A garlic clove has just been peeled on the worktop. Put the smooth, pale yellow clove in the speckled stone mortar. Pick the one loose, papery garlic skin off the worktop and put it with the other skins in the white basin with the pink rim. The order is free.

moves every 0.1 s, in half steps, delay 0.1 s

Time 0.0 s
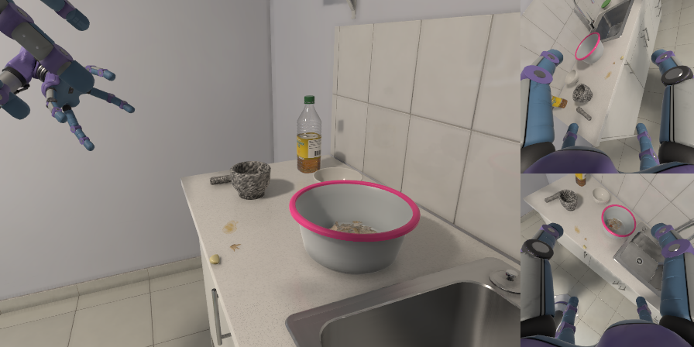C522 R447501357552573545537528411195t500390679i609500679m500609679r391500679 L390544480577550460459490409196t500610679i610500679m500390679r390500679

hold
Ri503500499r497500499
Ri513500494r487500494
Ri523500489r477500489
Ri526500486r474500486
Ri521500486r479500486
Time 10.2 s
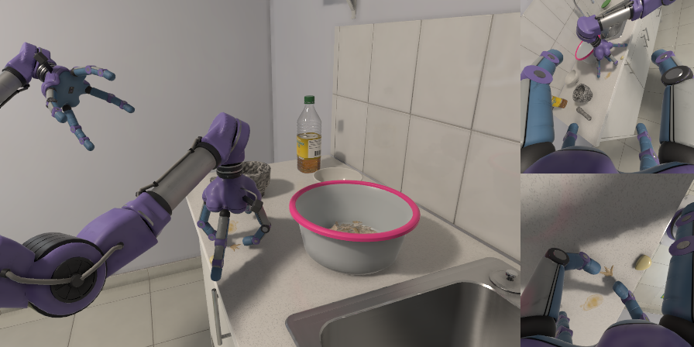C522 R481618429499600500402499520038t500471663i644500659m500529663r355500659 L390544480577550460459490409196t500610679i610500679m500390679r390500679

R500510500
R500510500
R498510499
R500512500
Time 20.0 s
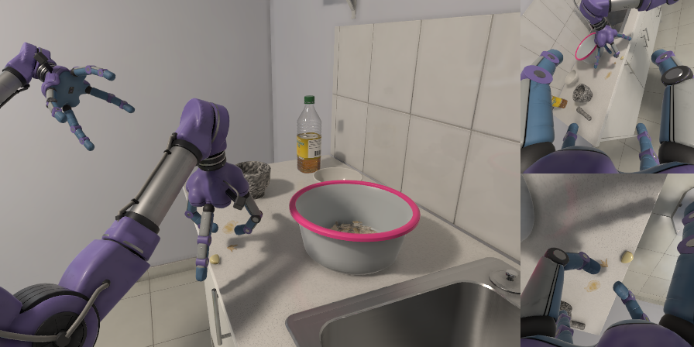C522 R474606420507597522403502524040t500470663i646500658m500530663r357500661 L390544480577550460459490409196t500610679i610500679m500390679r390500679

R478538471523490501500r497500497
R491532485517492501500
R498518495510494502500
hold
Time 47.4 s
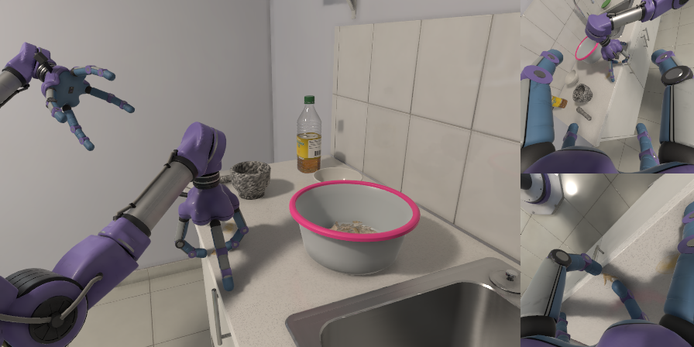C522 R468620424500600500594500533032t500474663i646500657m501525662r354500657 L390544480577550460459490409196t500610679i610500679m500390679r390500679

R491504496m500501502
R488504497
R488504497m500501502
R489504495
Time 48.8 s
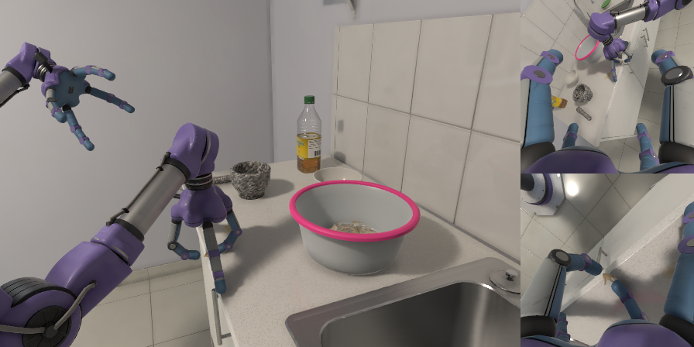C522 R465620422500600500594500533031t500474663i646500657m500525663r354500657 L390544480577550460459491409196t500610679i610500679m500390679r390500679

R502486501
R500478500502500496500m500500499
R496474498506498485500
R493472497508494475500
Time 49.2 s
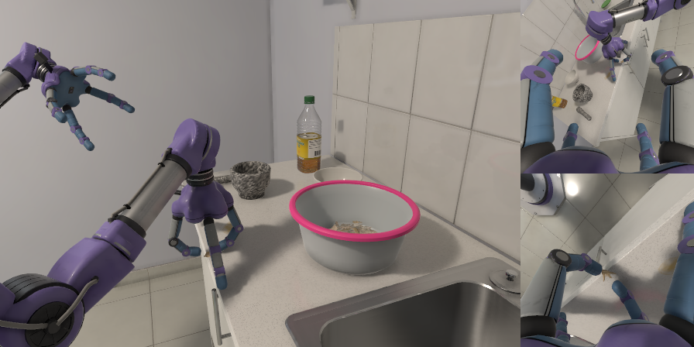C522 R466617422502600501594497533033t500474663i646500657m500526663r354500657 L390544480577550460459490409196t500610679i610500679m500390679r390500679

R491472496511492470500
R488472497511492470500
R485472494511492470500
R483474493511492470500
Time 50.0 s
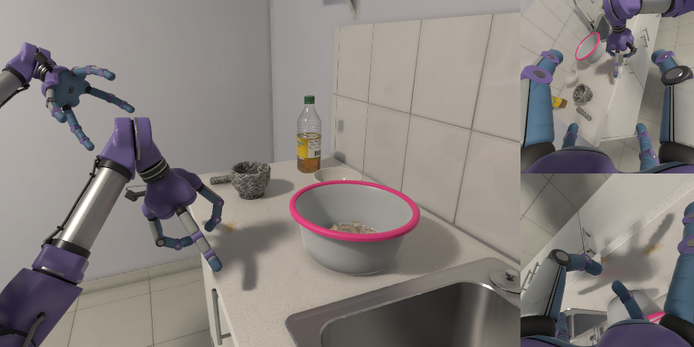C522 R462606421539590517582457539032t500474663i646500657m500526663r354500657 L390544480577550460459490409196t500610679i610500679m500390679r390500679

hold
hold
hold
Rt500490507m500510507
Rt500466517m500536518
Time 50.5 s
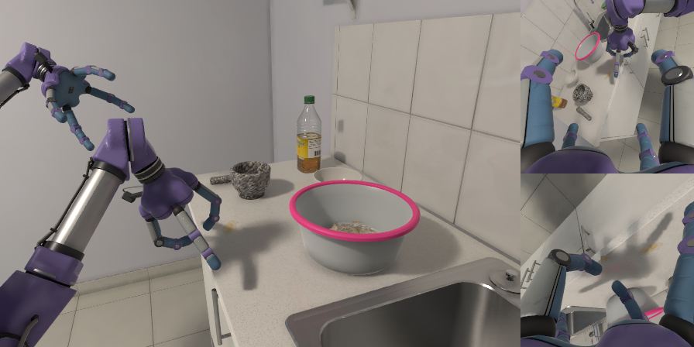C522 R462606421540590517582457539033t500474663i646500657m500526663r354500657 L390544480577550460459490409196t500610679i610500679m500390679r390500679

Rt500440518m500560519
Rt500435508m500564509
Rt500456499m501550498
Rt500475496
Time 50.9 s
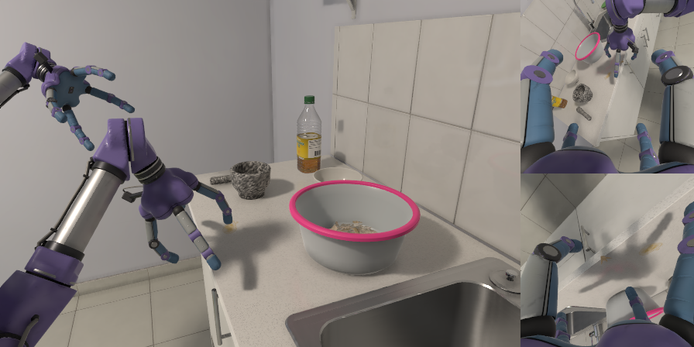C522 R462606421539590517582457539165t500406682i646500657m499591683r354500657 L390544480577550460459490409196t500610679i610500679m500390679r390500679

hold
Rm500504499
Rt500498499
hold
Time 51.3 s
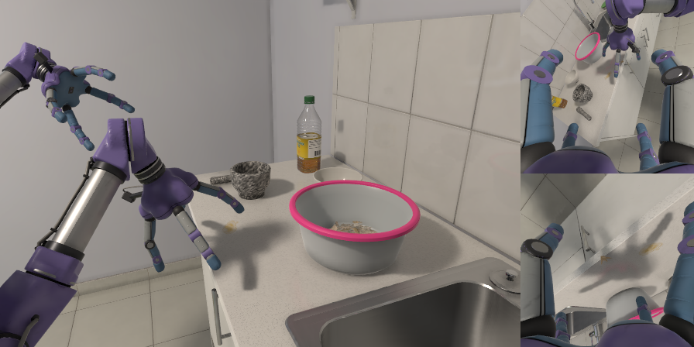C522 R462606421539590517582457539195t500390679i646500657m500610679r354500657 L390544480577550460459490409196t500610679i610500679m500390679r390500679

Rt500512500m500490500
R500502500501500498500t500514500m500488500
Rt500512500m500489500
R500502500502500496500t500506499m500490499
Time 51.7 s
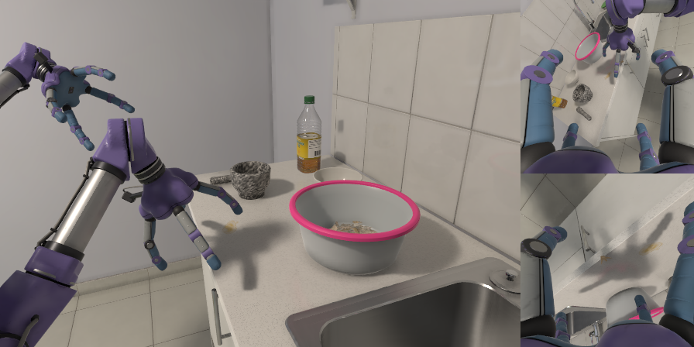C522 R462606421540590517581456538177t500402679i646500657m500599679r354500657 L390544480577550460459490409196t500610679i610500679m500390679r390500679

R500502500502498494500t500505500m500489500
R498504499503498493500t500504500m500489500
R498504499503498493500t500506500m500489500
R498504499504498491500t500507500m500489500
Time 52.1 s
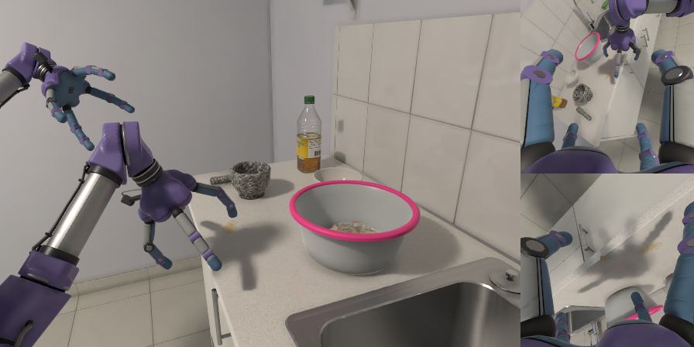C522 R462606421544588519579452538158t500409679i646500657m500586679r354500657 L390544480577550460459490409196t500610679i610500679m500390679r390500679

R498506499504498491500t500508500m500489500
R498506499505498489500t500508500m500488500
R498506499505498489500t500508500m500488500
R496508498505498489500t500508500m500488500
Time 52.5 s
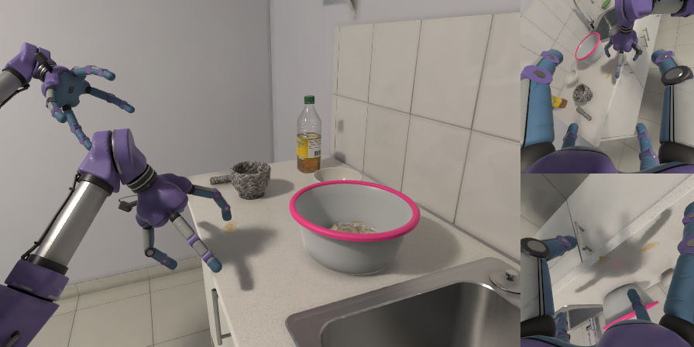C522 R462607421549584523575446538134t500419679i646500657m500572679r354500657 L390544480577550460459490409196t500610679i610500679m500390679r390500679

R498506499505496487500t500508500m500488500
R499506497505496487500t500508500m500488500
R499508497505498487500t500511500m500488500
R496510498505498487500t500512500m500487500
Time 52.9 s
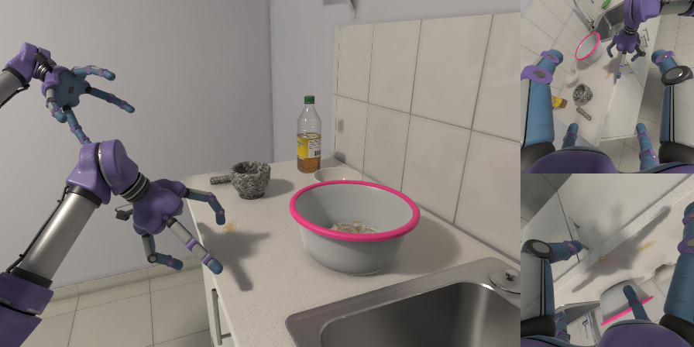C522 R461609420556579527569438538109t500429679i646500657m500558679r354500657 L390544480577550460459490409196t500610679i610500679m500390679r390500679

R496508498506498485500t500512500m500487500
R498508499506496485500t500512500m500487500
R498508499505496487500t500512500m500487500
R499508497505498487500t500512500m500487500
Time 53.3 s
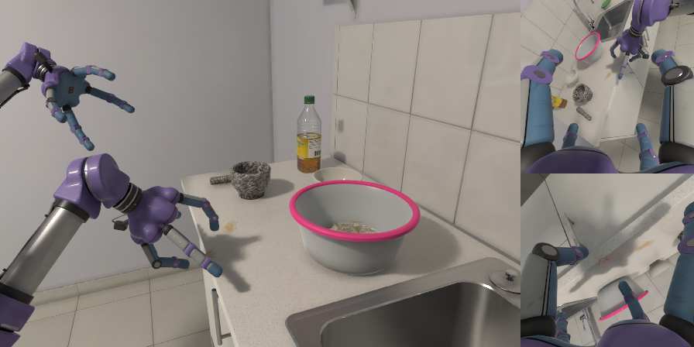C522 R461610420562572531562430536078t500445679i646500657m500543679r354500657 L390544480577550460459490409196t500610679i610500679m500390679r390500679

R499508497505498487500t500512500m500487500
R498508499505498489500t500512500m500486499
R498508499505498489500t500512500m500486499
R498508499504498491500t500512500m500493499
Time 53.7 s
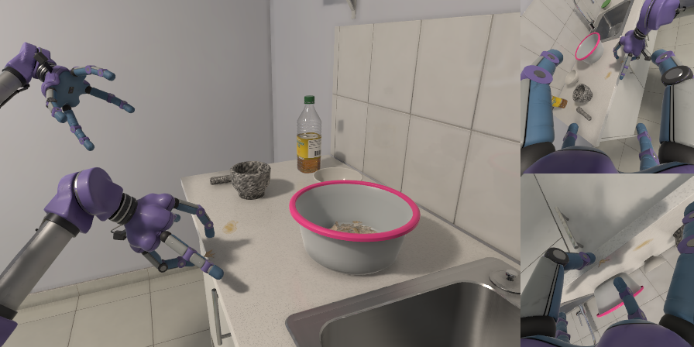C522 R461611420568565535555424535046t500461679i646500657m500527679r354500657 L390544480577550460459490409196t500610679i610500679m500390679r390500679

R499508497504498491500t500512500m500495500
R499508497503498493500t500513500
R498508499502498494500t500502499m500496499
R498506499502498496500t500508495i497500503m500485492r503500503
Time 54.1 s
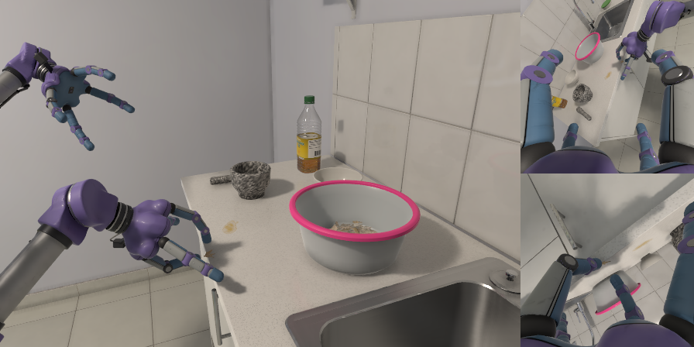C522 R461613420571560537550420533024t500476679i646500657m500520679r354500657 L390544480577550460459491409196t500610679i610500679m500390679r390500679

R498506499502500496500t500503499i500501500m500497498r500500501
R498506499t500510497i496500504m500490495r504500504
Rt500515493i493500506m500484490r507500506
R500504500t500517490i492500506m500478485r509500507
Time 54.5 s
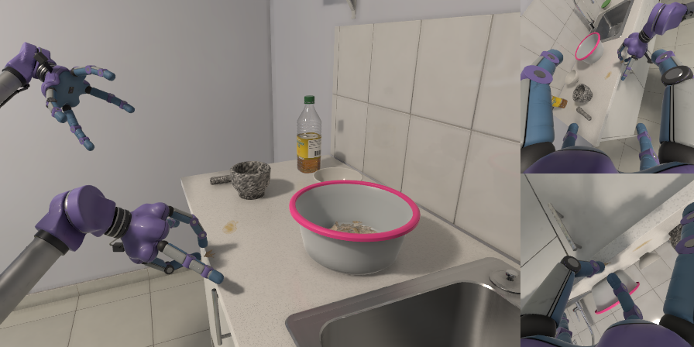C522 R461614420572558538549419533007t500484676i644500660m500510674r357500660 L390544480577550460459490409196t500610679i610500679m500390679r390500679

R500504500t500493505i504500497m500513507r499500499
Rt500492506r489500491
R500502500
Rr491500492
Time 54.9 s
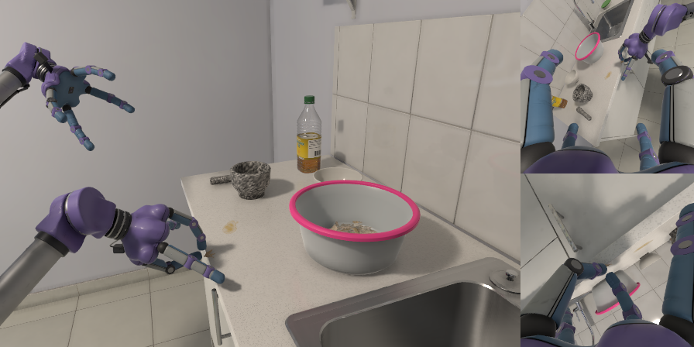C522 R461615420572558538549419533014t500482678i645500659m500516677r359500662 L390544480577550460459490409196t500610679i610500679m500390679r390500679

Ri502500498
Rr498500498
hold
Ri503500497
hold
R500502500r497500497
R502506501
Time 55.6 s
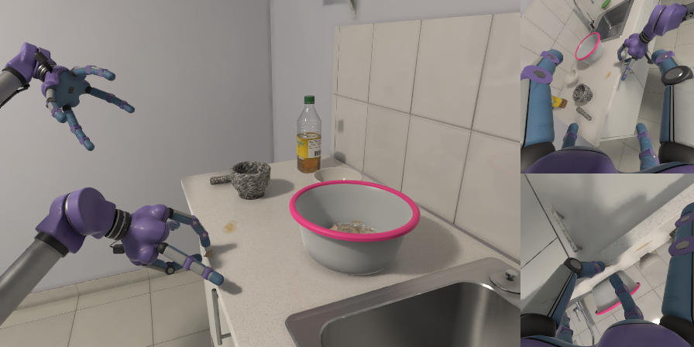C522 R461615420572558538549419533018t500481679i644500660m500519679r356500660 L390544480577550460459490409196t500610679i610500679m500390679r390500679

R503510499
R503510499
R504510502
R506510502
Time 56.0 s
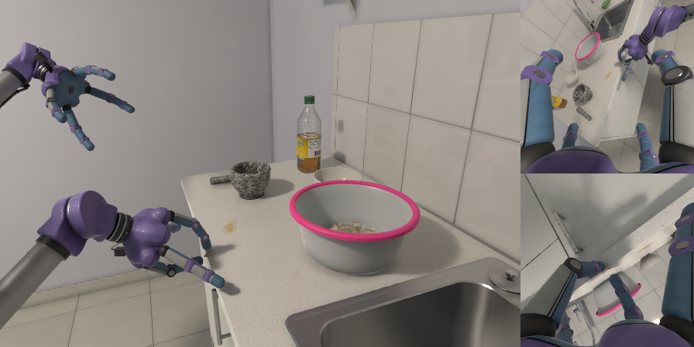C522 R461617420572558538549419533018t500481679i644500660m500519679r356500660 L390544480577550460459491409196t500610679i610500679m500390679r390500679

R506508502
R508506501
R508506501
R506506502
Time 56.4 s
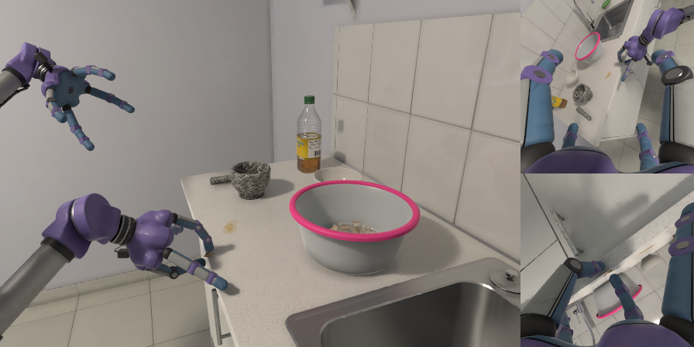C522 R463619420572558538549419533018t500481679i644500660m500519679r356500660 L390544480577550460459491409196t500610679i610500679m500390679r390500679

R504504502
R502502501
R500502500
R500502500
R500504500
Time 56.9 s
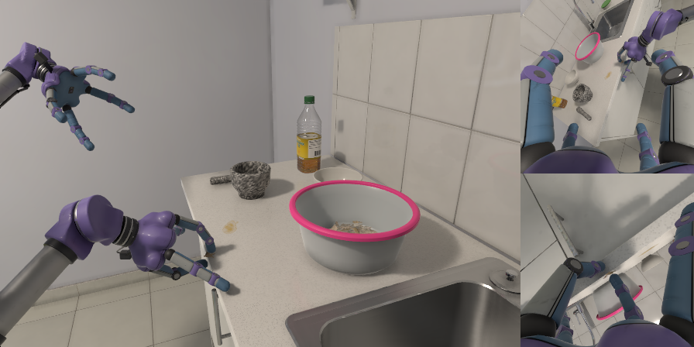C522 R463619421572558538549419533018t500481679i644500660m500519679r356500660 L390544480577550460459491409196t500610679i610500679m500390679r390500679

hold
R500504500
R500504500
R500504500
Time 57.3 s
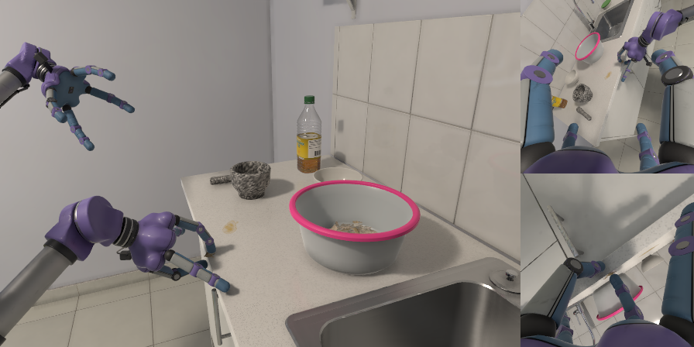C522 R463620421572558538549419533019t500481679i644500660m500520679r356500660 L390544480577550460459491409196t500610679i610500679m500390679r390500679

R500500500
hold
Rm499499500
hold
Rm499498499
Rm500498499
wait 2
R498502499m500498499
R496502498
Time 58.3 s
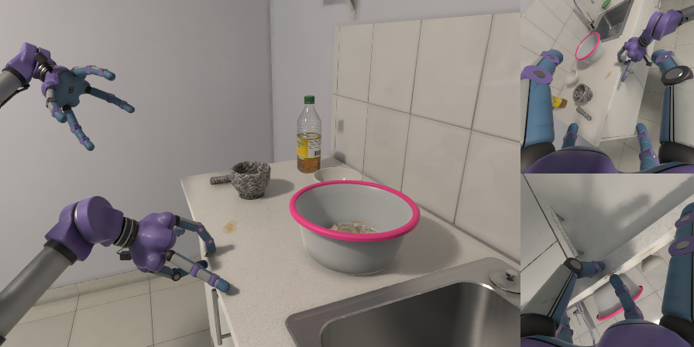C522 R463620421572558538549419533019t500481679i644500660m500520679r356500660 L390544480577550460459491409196t500610679i610500679m500390679r390500679

R494502498
R494500499m500497499
hold
R498502499
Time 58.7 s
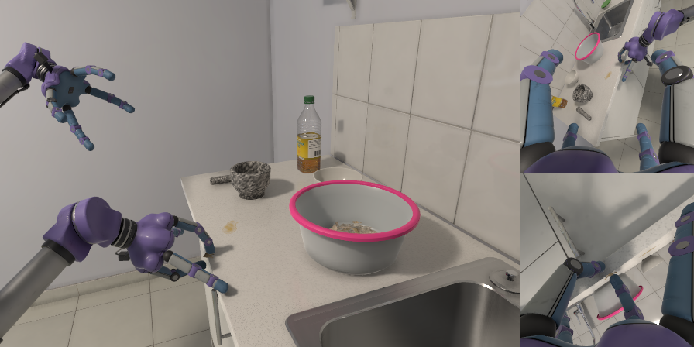C522 R462620420572558538549419533019t500481679i644500660m500520679r356500660 L390544480577550460459491409196t500610679i610500679m500390679r390500679

hold
hold
Rt500505500i502500498r498500498
Rm500499499
Rt500505500
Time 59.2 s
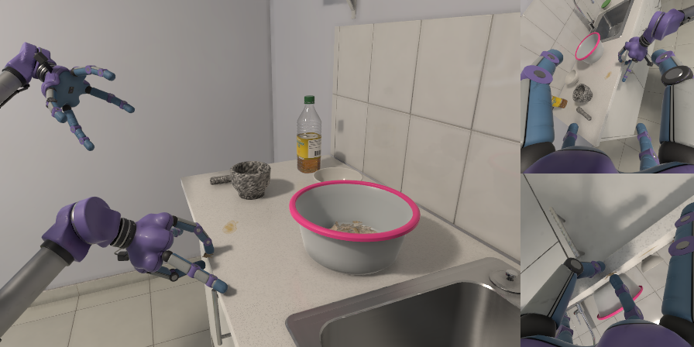C522 R462620420572558538549419533017t500484679i643500660m500520679r357500660 L390544480577550460459491409196t500610679i610500679m500390679r390500679

Rt500505500r497500497
Rt500505500
Rt500505500m500499500
Rt500504500
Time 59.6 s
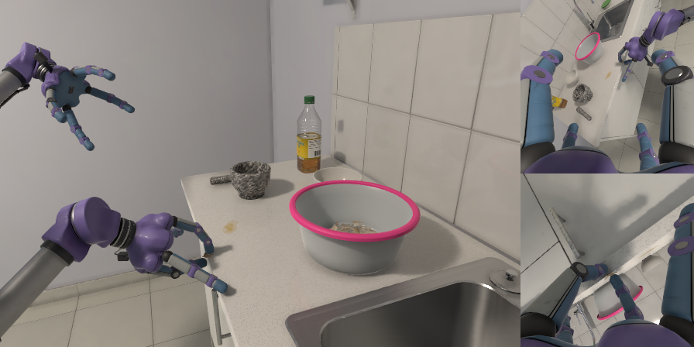C522 R462620420572558538549419533011t500490679i643500661m500521679r358500661 L390544480577550460459491409196t500610679i610500679m500390679r390500679

Rt500502498i502500498m500494497r497500498
Rt500503497i498500502m500491496r502500501
Ri495500504r505500504
Rt500504498i494500505m500492496r508500506
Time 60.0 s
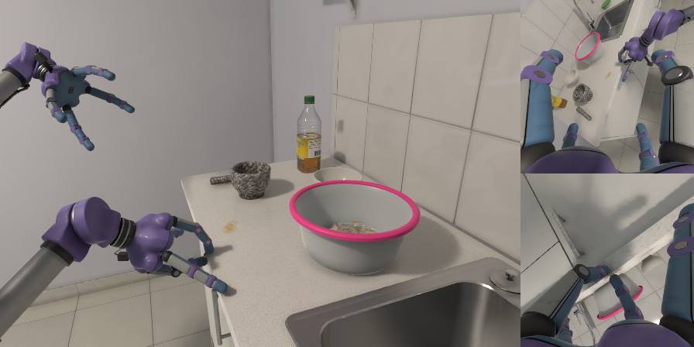C522 R462620420572558538549419533007t500493678i641500662m500519679r359500662 L390544480577550460459491409196t500610679i610500679m500390679r390500679

Ri494500505m500492497r508500506
Ri495500504r508500506
Rr508500505
Rr507500504
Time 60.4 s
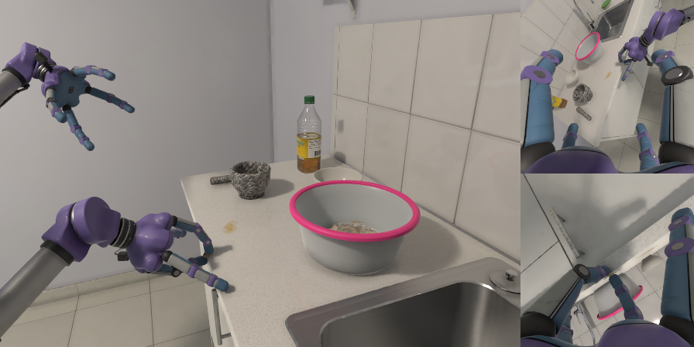C522 R462620420572558538548419533006t500493677i634500668m500519679r368500669 L390544480577550460459491409196t500610679i610500679m500390679r390500679

Rr505500503
R500500500i499500501r505500503
Rr505500503
R500498500
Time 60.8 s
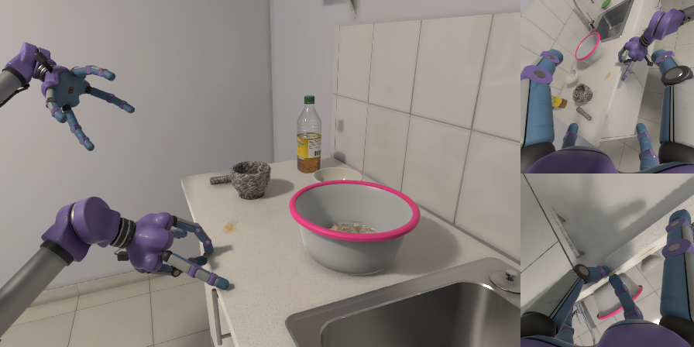C522 R462620420572558538548419533006t500493677i632500669m500519679r375500673 L390544480577550460459491409196t500610679i610500679m500390679r390500679

R500496500
R500494500t500502499r502500501
R500494500
R501494503m501494497
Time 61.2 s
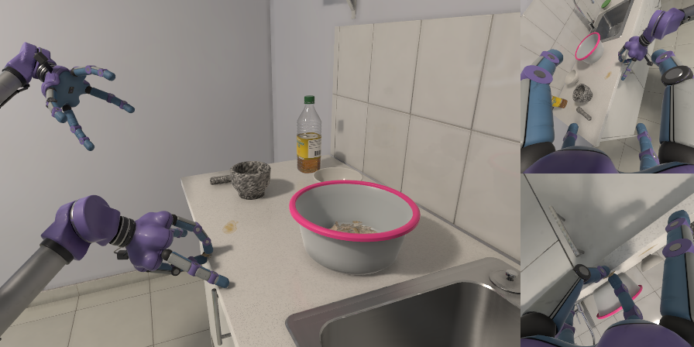C522 R462619420572558538549419533003t500494677i632500669m500516678r378500674 L390544480577550460459490409196t500610679i610500679m500390679r390500679

R501496503t500503499r501500500
R500498500m501496498
Rt500503498m500496498
hold
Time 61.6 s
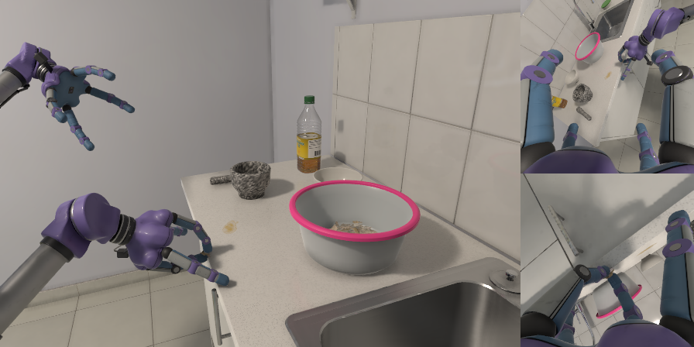C522 R462618420572558538549419533002t500494678i632500669m500515678r379500675 L390544480577550460459491409196t500610679i610500679m500390679r390500679

Rt500503498
R500498500
R500490500
R500482500
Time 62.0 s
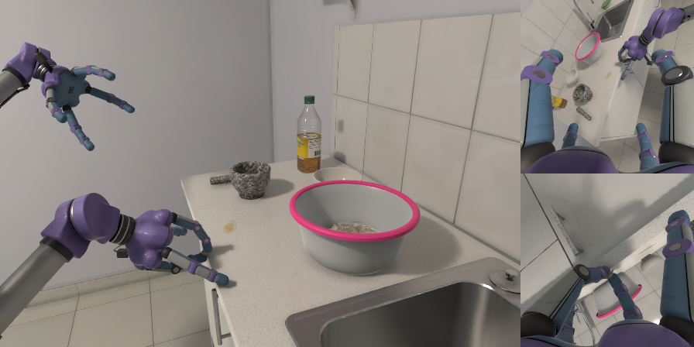C522 R462618420572558538549419533002t500494677i632500669m500515678r379500674 L390544480577550460459491409196t500610679i610500679m500390679r390500679

R502476501500498500500
R504470502497498501500
R510460502494496504500
R519450506491492505500
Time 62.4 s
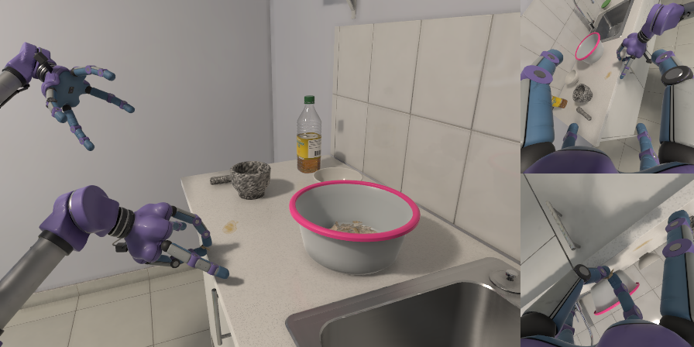C522 R463612420571559538549420534002t500494677i632500669m500515678r379500674 L390544480577550460459491409196t500610679i610500679m500390679r390500679

R538442512489490506500
R556436517486490507500
R569434521486488507500
R578434522486488507500
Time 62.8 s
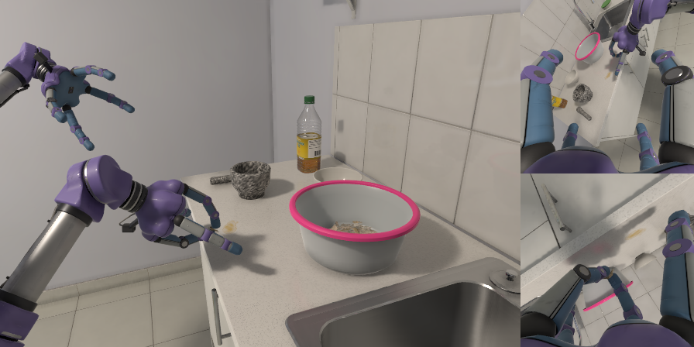C522 R471600423566565538549425545002t500494677i632500669m500515678r379500674 L390544480577550460459491409196t500610679i610500679m500390679r390500679

R584436523485488509500
R586438523485488511500
R590442523486486512500
R593448522487486514500
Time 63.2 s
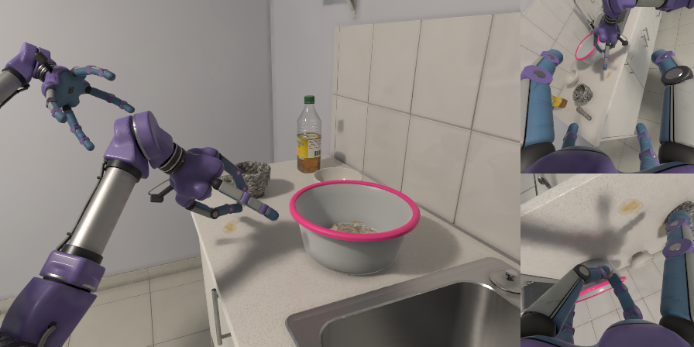C522 R489587428558573536549434557002t500494677i632500669m500515678r379500674 L390544480577550460459491409196t500610679i610500679m500390679r390500679

R595456521488486517500
R598464520488484517500
R597474517490484518500
R593484516493486517500
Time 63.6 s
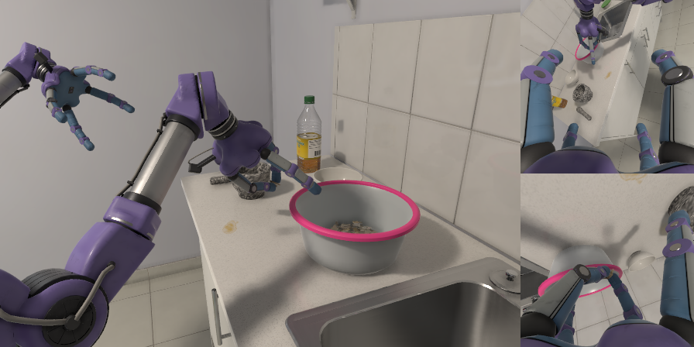C522 R509578433544583534549446568002t500494677i632500669m500515678r379500674 L390544480577550460459491409196t500610679i610500679m500390679r390500679

R586496513496486516500
R577506509496486516500
R569514506496488514500
R557518505497488512500
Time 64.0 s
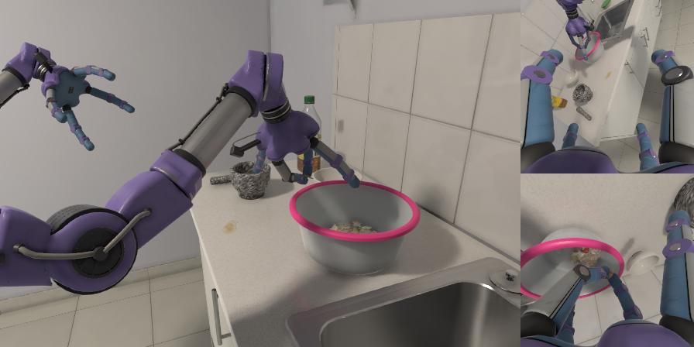C522 R527578435529590534548456576002t500494677i632500669m500515678r379500674 L390544480577550460459491409196t500610679i610500679m500390679r390500679

R544522504497488512500
R530522502497490512500
R514520502498492510500
R504512502498494506500
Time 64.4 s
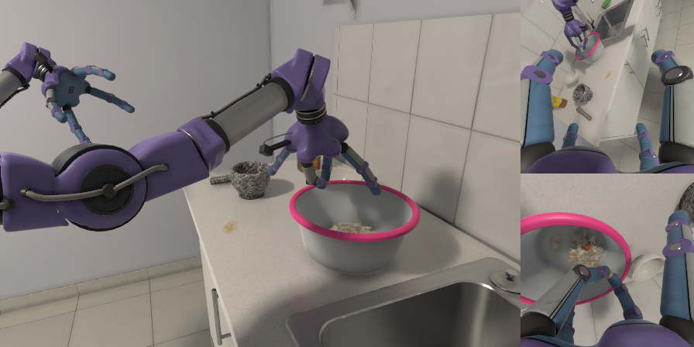C522 R534582436517593534546463581002t500494677i632500669m500515678r379500674 L390544480577550460459491409196t500610679i610500679m500390679r390500679

R499506502m499496498
hold
hold
R500514500
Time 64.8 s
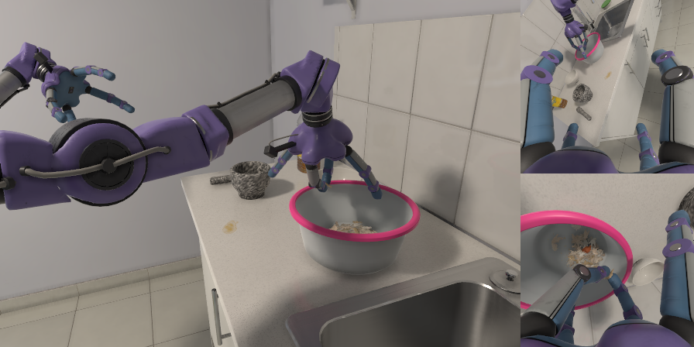C522 R535583436515593533545464582002t500494677i632500669m500515678r379500674 L390544480577550460459491409196t500610679i610500679m500390679r390500679

R500528500
R500540500
R500544500500502500500
R500548500
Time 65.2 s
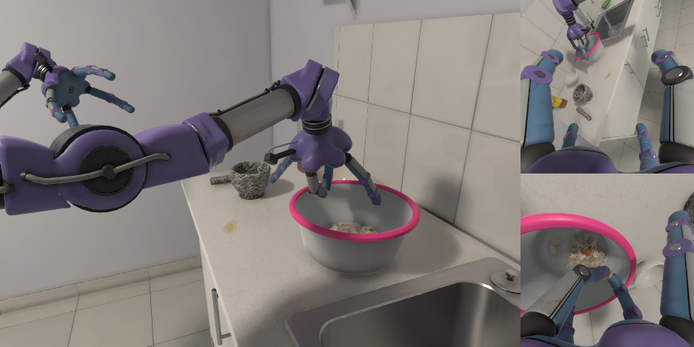C522 R534589436515593533545464582002t500494677i632500669m500515678r379500674 L390544480577550460459491409196t500610679i610500679m500390679r390500679

R501548503
R499548502
R500546500
R500540500
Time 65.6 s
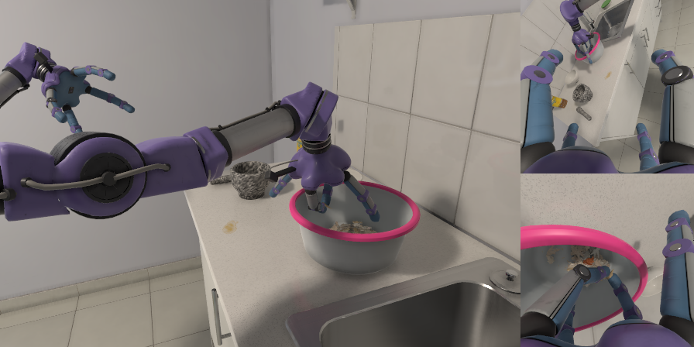C522 R534599436515593533545464582002t500494677i632500669m500515678r379500674 L390544480577550460459491409196t500610679i610500679m500390679r390500679

R500528500
R499514502
hold
hold
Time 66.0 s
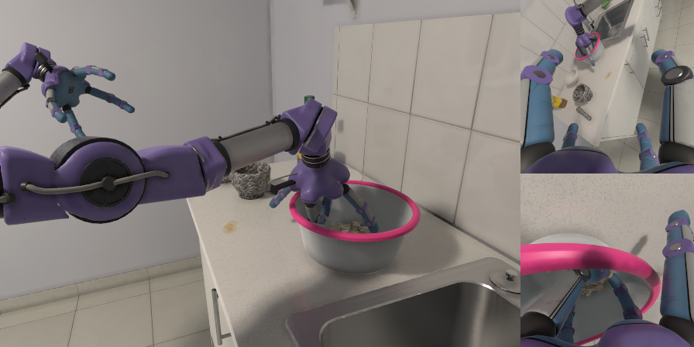C522 R534605436515593533545464581002t500494677i632500669m500515678r379500674 L390544480577550460459491409196t500610679i610500679m500390679r390500679

hold
Rt500502499m500498499
Rt500499500m500499500
Rt500498500m500502500
Rt500496500m500504500
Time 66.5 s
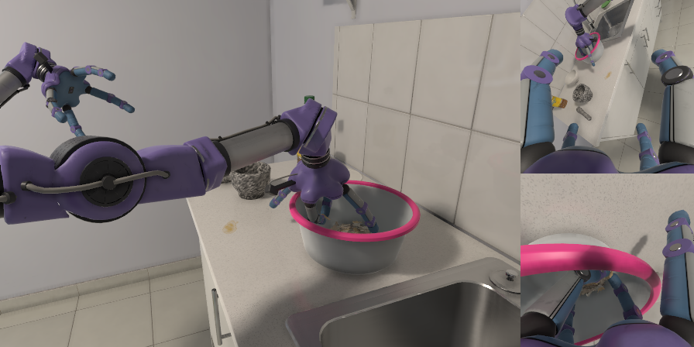C522 R534605436515593533545464581004t500493677i632500669m500516678r379500674 L390544480577550460459490409196t500610679i610500679m500390679r390500679

Rt500486501i504500497m500512500r493500496
Rt500482501i509500493m500512501r485500491
Rm500506501r484500490
Ri508500493r486500490
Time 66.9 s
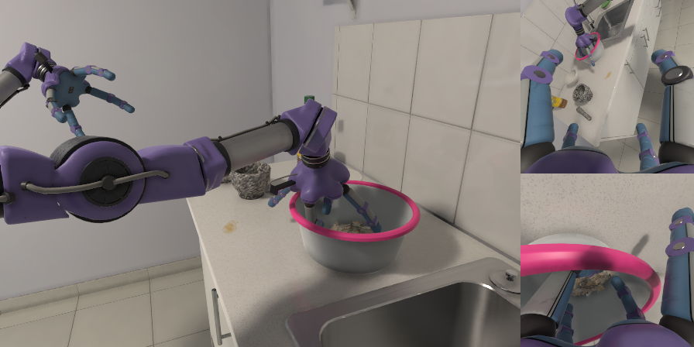C522 R534605436515593533545464581032t500476678i639500664m500527679r366500667 L390544480577550460459490409196t500610679i610500679m500390679r390500679

Ri506500494r489500492
Ri505500496r492500494
hold
Ri502500499r499500499
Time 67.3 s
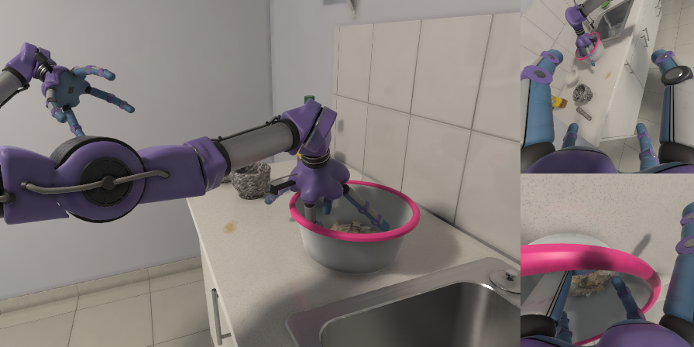C522 R534605436515593533545464581033t500474678i646500658m500526679r355500658 L390544480577550460459491409196t500610679i610500679m500390679r390500679

Rm500501500r499500499
hold
hold
R500480500
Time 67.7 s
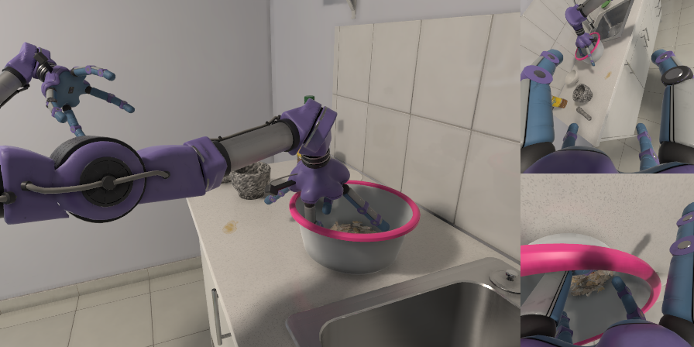C522 R534605436515593533545464581033t500474678i644500659m500527679r356500659 L390544480577550460459490409196t500610679i610500679m500390679r390500679

R500456500i502500498
R501438498
R500430500498500499500
R500422500
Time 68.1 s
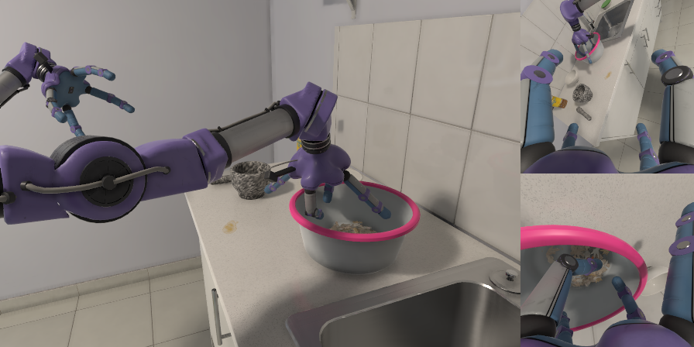C522 R535593436516593533545464582034t500474678i644500659m500527679r356500659 L390544480577550460459490409196t500610679i610500679m500390679r390500679

R497414501
R490406502499500502500i503500497
R483394508
R476390511
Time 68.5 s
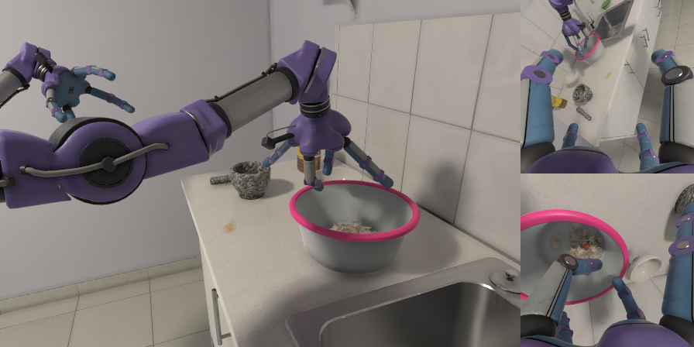C522 R533573437516593533546464581034t500474678i644500660m500527679r356500659 L390544480577550460459490409196t500610679i610500679m500390679r390500679

R473390512
R472392510
R473396508
R476412505
